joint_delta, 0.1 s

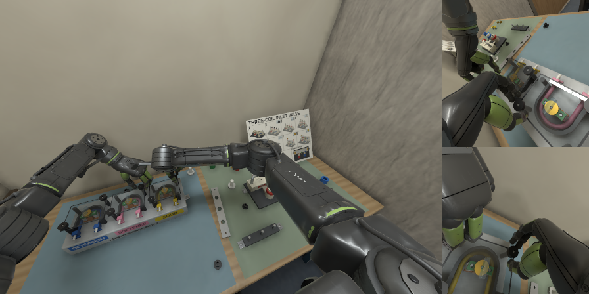R joints 79 12 -89 81 43 -84 86, 578 -4 960, 0 0 -100, 97 -22 0, 27, tips 10 26 124, 23 69 125, 6 66 124, -10 41 58, -22 41 53. L joints 77 16 -69 35 106 -93 -95, 579 130 962, 0 0 -100, 39 92 0, 27, tips 20 -25 124, 24 -69 125, 5 -66 124, -9 -41 58, -21 -40 53. Torso joints 473. Base. Camera 106 -31 1454, 73 -30 -61, -37 -93 0

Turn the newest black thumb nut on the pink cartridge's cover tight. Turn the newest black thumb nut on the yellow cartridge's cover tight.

R514515513535513472501507t504497501i500502500m500506501r500500504l501498504 L503537509574503494544507t495504500i500497500m501494501r499501505l501500502
